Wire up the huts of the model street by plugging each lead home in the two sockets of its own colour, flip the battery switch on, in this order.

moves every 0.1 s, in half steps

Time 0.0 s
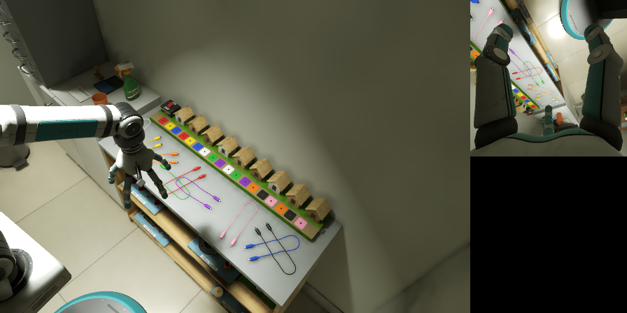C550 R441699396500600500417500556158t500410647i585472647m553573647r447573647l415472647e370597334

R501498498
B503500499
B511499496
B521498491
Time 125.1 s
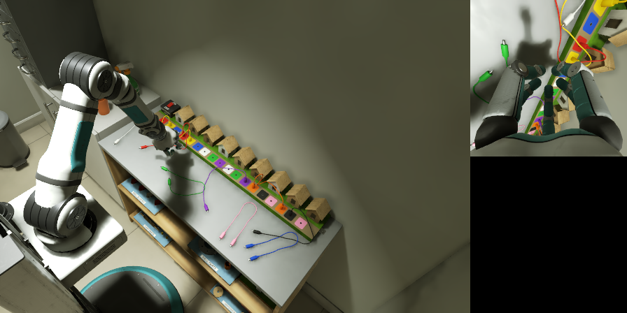C550 R447766490519590539593471522028t500478647i521493646m513518647r487518646l479493646e416622419

R510492461500520523500
R511494468501518519500
R508496469500516516500
R508496471500516515500
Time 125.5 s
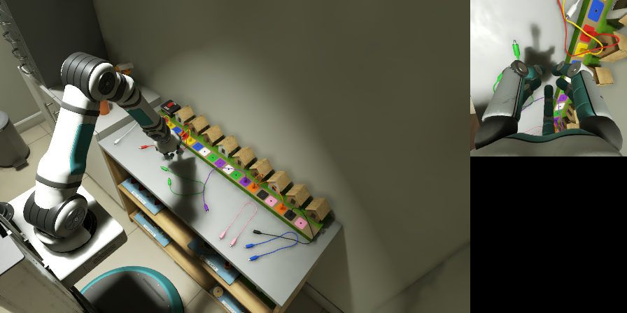C550 R448765484511592537598485509028t500478647i521493646m513518647r487518646l479493646e420619414

R508496471500516515500
R510496471500518516500
R508494471500518516500
R508494471500516515500
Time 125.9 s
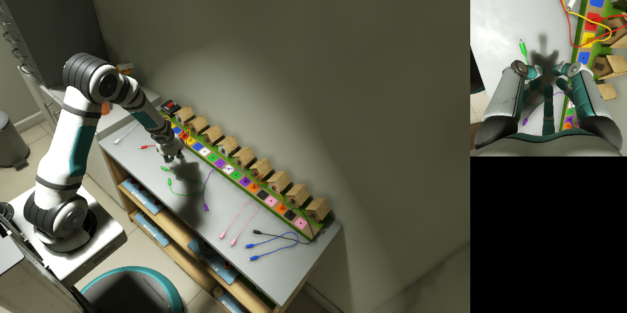C550 R450764478505593536600496496028t500478647i521493646m513518647r487518646l479493646e422617411

R514492462500520523500
R527490437498532549500
R539490415491540572500
R542494410486538579500
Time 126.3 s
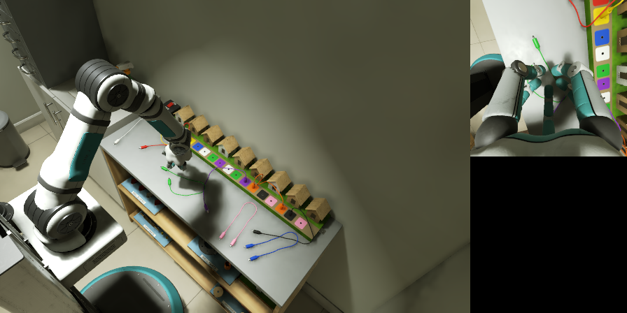C550 R455762465477591535590533472028t500478646i521493646m513518647r487518646l479493646e432617404

R536502416484528570500
R524514434486518552500
R512518454489510534500
R504512476494504517500
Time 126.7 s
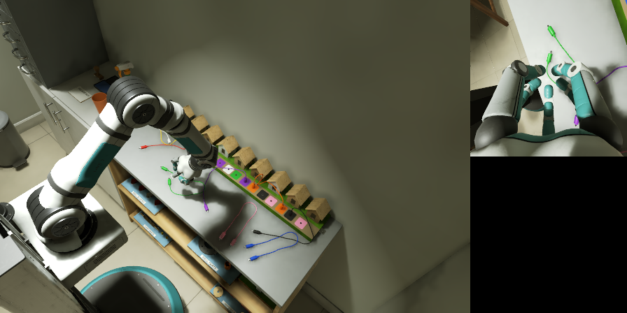C550 R459765453451582531570558458028t500478646i521493646m513518647r487518646l479493646e447626401

hold
hold
hold
hold
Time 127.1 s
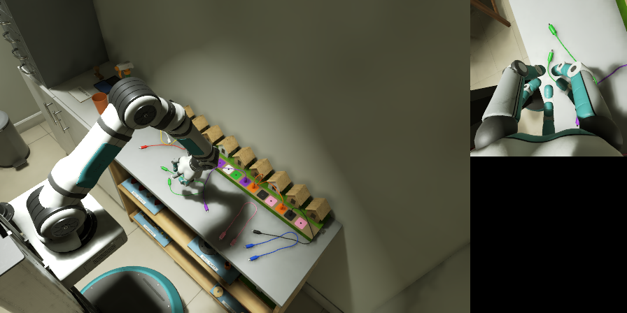C550 R459765452451582531570558458028t500478646i521493646m513518647r487518646l479493646e448627401

R469524541
R438548581500498500500
R429558589
R440554577501498498500
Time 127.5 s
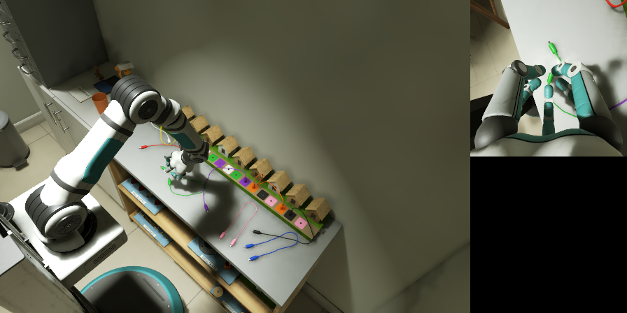C550 R448774467450582529570558458028t500478646i521493646m513518647r487518646l479493646e445633411

R451550560501498498500
R461546546501498498500
R473540532500498500500
R481536524
